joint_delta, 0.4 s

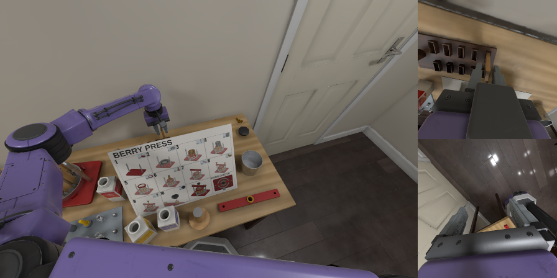R joints 147 68 29 53 -31 -118 -71, 451 -670 353, 0 0 -100, -100 6 0, 94. L joints 81 43 84 73 -66 -91 85, 592 276 102, 0 0 -100, 44 -90 0, 26. Torso joints 796. Base. Head 6 54. Camera 123 7 722, 58 6 -81, 10 -100 0

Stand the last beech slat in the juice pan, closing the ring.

L511506500509509489502474 B500500500
